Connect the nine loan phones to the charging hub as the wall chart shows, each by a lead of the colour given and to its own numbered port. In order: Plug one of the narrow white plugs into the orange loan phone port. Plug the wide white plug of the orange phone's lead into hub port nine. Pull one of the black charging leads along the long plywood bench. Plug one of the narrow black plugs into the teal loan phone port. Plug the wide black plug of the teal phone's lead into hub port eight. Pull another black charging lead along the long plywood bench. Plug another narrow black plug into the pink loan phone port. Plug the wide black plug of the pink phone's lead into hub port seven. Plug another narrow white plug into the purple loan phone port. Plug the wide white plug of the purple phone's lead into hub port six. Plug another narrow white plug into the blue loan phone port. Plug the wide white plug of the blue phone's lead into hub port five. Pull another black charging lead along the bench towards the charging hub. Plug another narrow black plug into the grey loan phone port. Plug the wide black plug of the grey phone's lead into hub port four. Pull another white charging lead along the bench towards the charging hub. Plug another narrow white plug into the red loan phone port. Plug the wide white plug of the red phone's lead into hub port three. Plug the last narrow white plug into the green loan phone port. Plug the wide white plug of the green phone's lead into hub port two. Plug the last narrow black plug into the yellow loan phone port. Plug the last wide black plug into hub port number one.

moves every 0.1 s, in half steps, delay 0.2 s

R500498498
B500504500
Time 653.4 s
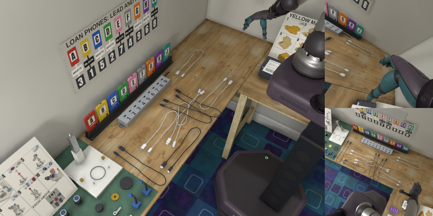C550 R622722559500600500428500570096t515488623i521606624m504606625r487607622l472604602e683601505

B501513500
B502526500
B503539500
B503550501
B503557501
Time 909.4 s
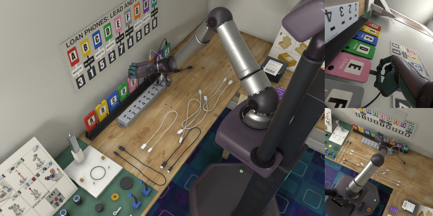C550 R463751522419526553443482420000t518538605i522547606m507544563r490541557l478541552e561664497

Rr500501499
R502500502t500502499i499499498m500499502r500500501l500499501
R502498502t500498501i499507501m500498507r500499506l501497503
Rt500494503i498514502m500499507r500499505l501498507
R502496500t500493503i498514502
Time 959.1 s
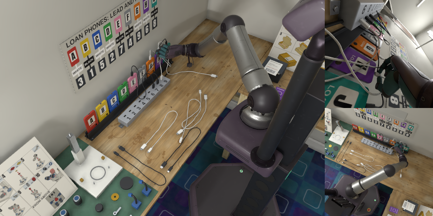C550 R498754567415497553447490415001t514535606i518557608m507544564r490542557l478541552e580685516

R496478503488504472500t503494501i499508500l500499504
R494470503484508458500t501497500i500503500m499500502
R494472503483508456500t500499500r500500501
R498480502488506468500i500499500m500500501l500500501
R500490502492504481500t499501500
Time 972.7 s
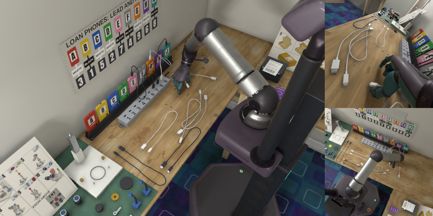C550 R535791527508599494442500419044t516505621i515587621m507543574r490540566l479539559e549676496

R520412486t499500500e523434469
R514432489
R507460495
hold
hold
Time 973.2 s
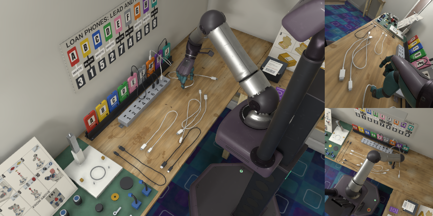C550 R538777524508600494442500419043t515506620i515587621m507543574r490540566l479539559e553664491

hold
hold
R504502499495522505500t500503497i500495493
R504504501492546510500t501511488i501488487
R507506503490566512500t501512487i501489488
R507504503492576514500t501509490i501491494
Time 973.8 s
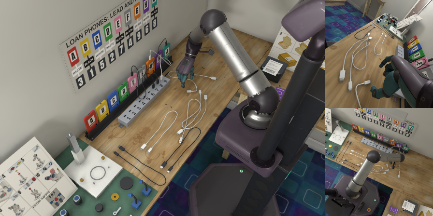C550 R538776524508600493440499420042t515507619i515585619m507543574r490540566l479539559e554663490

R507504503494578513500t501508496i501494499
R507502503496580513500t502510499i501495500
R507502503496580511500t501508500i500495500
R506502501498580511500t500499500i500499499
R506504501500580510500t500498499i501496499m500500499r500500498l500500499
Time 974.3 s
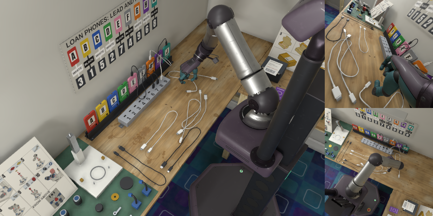C550 R539777524494599488409489459018t517523606i517570608m507543574r490540566l479539559e561659493

R506504499502580510500t500500499i500498500m499500500r500499500l500499500
R508504498504582509500t500503500r500500501
R506504499506582509500t500500501m500500501r500500501l500500501
R508504498505582507500t500503500i500496499m500500499r500501499l500501499
R508504498505580505500t500501500i500499500m500501500r500500499l500501500
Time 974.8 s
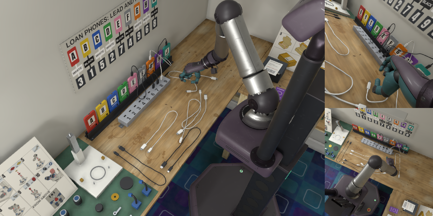C550 R539778525481598495403482514013t517526606i517566607m506543574r490540566l479539559e567653491

R508506498505580503500t501504499i501496499m500500499r500500498l501500499
R508506498504582501500t501500500i500501500m500500501r500500501l501500501
R508506498506582499500r500500501
R508506498506582499500t500499501
R508506498504582497500
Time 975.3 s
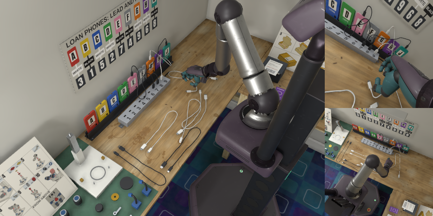C550 R540779526478597510426477564009t518529606i518563607m506543573r490540565l479539559e564651486

R506506499501582496500e412510415
R506506499499582496500
R506508497495578493500
R506516499475558488500
R504522501457536488500
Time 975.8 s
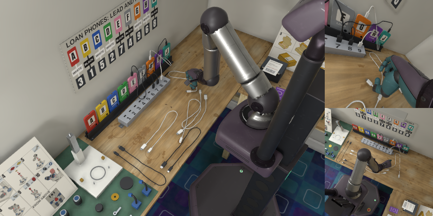C550 R542780526489597520473477593010t518528607i518565607m506543574r490540566l479539560e549651473

R503516506460516491500
R503508504
R502500502489500498500
hold
hold
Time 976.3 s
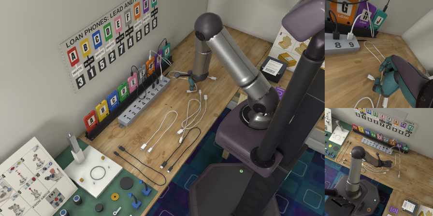C550 R543784526500600502498498600010t518528607i518565607m506543574r490540566l479539560e545651465

hold
R503524504
R505546505500498500500
R505556505
R505548503
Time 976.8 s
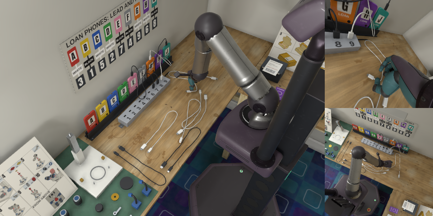C550 R543786526500600500497500600010t518528607i518565607m506543574r490540566l479539560e545651466

R504538499
R504532499
R502524500
R502520500
hold
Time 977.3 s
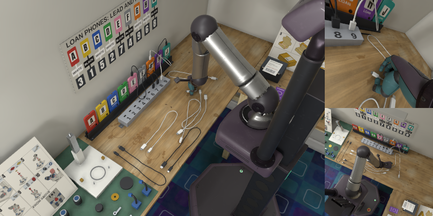C550 R544795526501600500496500600010t518528607i518565607m506543574r490540566l479539560e543658474

R502506500
hold
hold
Rt499505500i500496501
Rt500505500
Ri500496501
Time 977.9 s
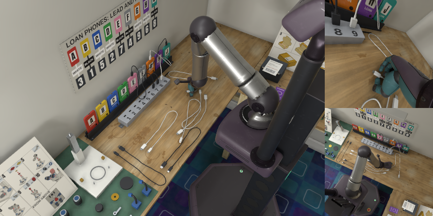C550 R544797526500600500496500600010t518528607i518565607m506543574r490540566l479539560e542661476

Rt500502500i500495500
Ri501495500
Rt500502500i501495500
Rt500499500i500499500
Rt500501498i500498498m500500499r500500499l500500499
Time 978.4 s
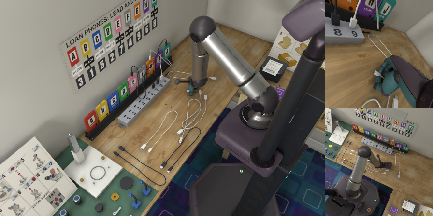C550 R544797527500600500496500600002t517534607i518559608m506543574r490540566l479539560e542661476

Rt501504497i501495497m500500497r500500497l500500497
Rt501507496i501494497
Rm500500497r500500497l501500497
R502494500t501507498i501493498m500500497r500500497l501500498
R502490500m500500497l501501498
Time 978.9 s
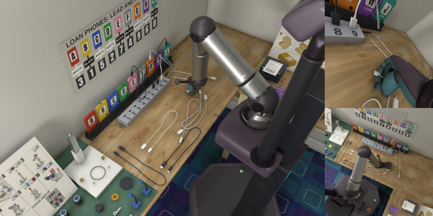C550 R544797526500600500496500600001t518535605i519557607m506543571r490540564l479539557e542661476

R502480500i501493497m500500497r500500497l500500498
R502472500m500500497l500500498
R502462500m500500497r500501497l500500498
R502458500
R502468500m500501497r500501498l500501498
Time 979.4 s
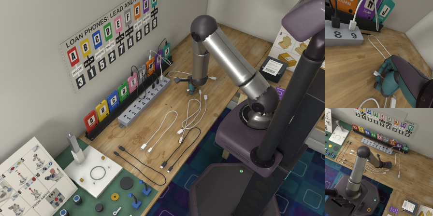C550 R544794526500600500496500600000t518535606i518557608m506543567r490540560l479540554e543659474

hold
Rr500501498
hold
R502498500m500501499r499501499l500501499
hold
hold
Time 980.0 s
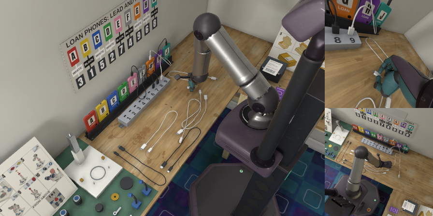C550 R544789526500600500496500600001t518535606i518557608m506545563r490542556l478541551e544654470

hold
R502500502
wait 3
R502510498
R502524498
R499534496
R499536496i501492495r500501499
R499526496
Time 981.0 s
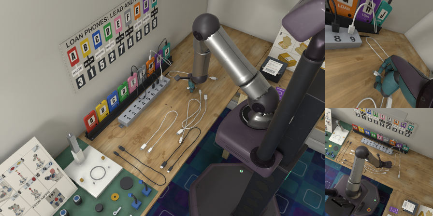C550 R544791526500600500496500600001t518535606i518557608m506545562r490542556l478542551e544656472

hold
hold
hold
hold
Rt500503499i501496498
Rt501500500i500499500
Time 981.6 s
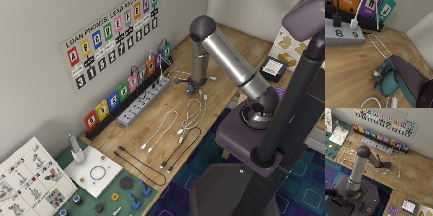C550 R543796526500600500496500600001t518535606i518557608m506545562r490543556l478542551e542660474

Rt500498500i500502500
Rt500496500i499504500
Rt499493500i499508499m500499503r500499502l500499501
Ri499508499m500499506r500498506l501497503
Rt499498500i499505500r500499504l501498505
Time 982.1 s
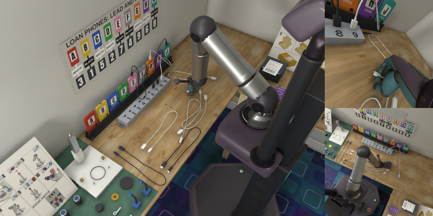C550 R543796526500600500496500600006t518531606i518560608m506545562r490543556l478542551e542660474

Ri500501500m500500506r500498504
Rt500501500m500500506r500499505l500500502
Rm500499505l500500503
Rr500501503
Rr500500502l500500503
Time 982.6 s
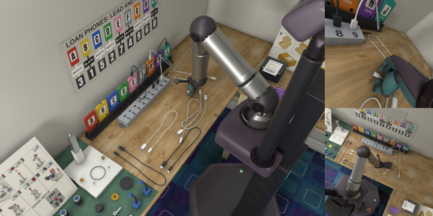C550 R543796526500600500496500600012t517528606i518566607m506544572r490540563l478539556e542660474

Rm500500501r500500501
Rr500500501
R502496500l501500501
R502478500
R502456500
R502438500
R502434500
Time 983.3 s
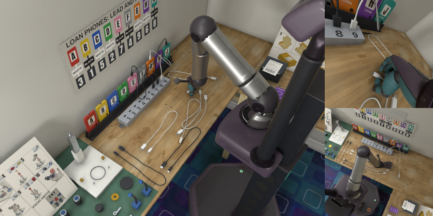C550 R543795526500600500496500600011t517528606i518566607m506543574r490540566l479539560e542659474

R502452498
R502472500
hold
hold
hold
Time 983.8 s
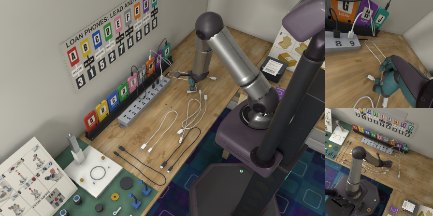C550 R543785526500600500496500600011t517528606i518566607m506543574r490540566l479539560e545651466

hold
R504524497
R506546497500502500500
R506556497
R504548497
R504536499
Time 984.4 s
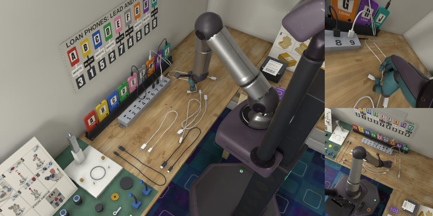C550 R543787525501600500497500600011t517528606i518566607m506543574r490540566l479539560e545653468

R502530498
R502524502
R502520500
R502512500
hold
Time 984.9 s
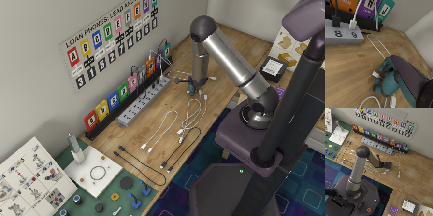C550 R544795525501600500497500600011t517528606i518566607m506543574r490540566l479539560e542659474

R502502500
hold
Ri500500501
hold
R502498500
R502494500
R502492500
hold
